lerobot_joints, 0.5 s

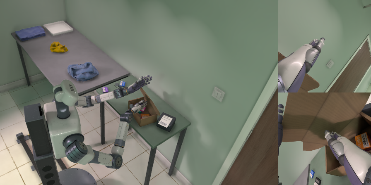R joints 41 -1 -48 89 9 -35 120, 620 204 943, 19 98 0, 96 -19 -21, 29, tips 55 104 74, 27 143 97, 4 153 102, -18 145 97, -39 120 89. L joints 42 30 -29 108 -11 -17 132, 646 105 1143, 46 -86 23, -74 -51 -43, 28, tips 55 -104 74, 27 -143 97, 4 -150 106, -18 -145 98, -40 -123 85. Torso joints 574. Base. Camera -37 -1093 2242, 36 68 -64, 91 -40 9
{"right_j1.pos": 40.8, "right_j2.pos": -1.2, "right_j3.pos": -47.7, "right_j4.pos": 88.6, "right_j5.pos": 9.4, "right_j6.pos": -35.2, "right_j7.pos": 119.7, "right_grip.pos": 31, "right_thumb_x.pos": 55.1, "right_thumb_y.pos": 103.8, "right_thumb_z.pos": 74.0, "right_index_x.pos": 26.9, "right_index_y.pos": 143.2, "right_index_z.pos": 97.0, "right_middle_x.pos": 4.5, "right_middle_y.pos": 153.1, "right_middle_z.pos": 102.1, "right_ring_x.pos": -17.5, "right_ring_y.pos": 144.9, "right_ring_z.pos": 97.4, "right_little_x.pos": -39.4, "right_little_y.pos": 120.3, "right_little_z.pos": 88.5, "left_j1.pos": 41.6, "left_j2.pos": 30.4, "left_j3.pos": -28.9, "left_j4.pos": 108.0, "left_j5.pos": -11.2, "left_j6.pos": -17.4, "left_j7.pos": 131.9, "left_grip.pos": 29, "left_thumb_x.pos": 55.4, "left_thumb_y.pos": -103.7, "left_thumb_z.pos": 74.4, "left_index_x.pos": 26.6, "left_index_y.pos": -143.3, "left_index_z.pos": 96.6, "left_middle_x.pos": 4.4, "left_middle_y.pos": -150.0, "left_middle_z.pos": 106.3, "left_ring_x.pos": -17.6, "left_ring_y.pos": -144.9, "left_ring_z.pos": 97.8, "left_little_x.pos": -40.1, "left_little_y.pos": -122.7, "left_little_z.pos": 85.4, "t1.pos": 574.0, "forward.pos": 0.0, "left.pos": 0.0, "turn_left.pos": 0.0}

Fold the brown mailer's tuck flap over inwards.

{"right_j1.pos": 40.1, "right_j2.pos": -1.4, "right_j3.pos": -47.4, "right_j4.pos": 87.8, "right_j5.pos": 9.2, "right_j6.pos": -33.8, "right_j7.pos": 120.1, "right_grip.pos": 31, "right_thumb_x.pos": 55.1, "right_thumb_y.pos": 103.8, "right_thumb_z.pos": 74.0, "right_index_x.pos": 26.9, "right_index_y.pos": 142.8, "right_index_z.pos": 96.6, "right_middle_x.pos": 4.6, "right_middle_y.pos": 153.2, "right_middle_z.pos": 102.0, "right_ring_x.pos": -17.4, "right_ring_y.pos": 145.0, "right_ring_z.pos": 97.0, "right_little_x.pos": -40.1, "right_little_y.pos": 122.2, "right_little_z.pos": 85.7, "left_j1.pos": 40.7, "left_j2.pos": 29.5, "left_j3.pos": -28.4, "left_j4.pos": 106.6, "left_j5.pos": -11.9, "left_j6.pos": -16.0, "left_j7.pos": 131.6, "left_grip.pos": 29, "left_thumb_x.pos": 55.4, "left_thumb_y.pos": -103.7, "left_thumb_z.pos": 74.4, "left_index_x.pos": 26.7, "left_index_y.pos": -143.5, "left_index_z.pos": 96.5, "left_middle_x.pos": 4.4, "left_middle_y.pos": -153.1, "left_middle_z.pos": 102.2, "left_ring_x.pos": -17.7, "left_ring_y.pos": -144.9, "left_ring_z.pos": 97.9, "left_little_x.pos": -39.7, "left_little_y.pos": -122.1, "left_little_z.pos": 85.9, "t1.pos": 573.5, "forward.pos": 0.0, "left.pos": 0.0, "turn_left.pos": 0.0}
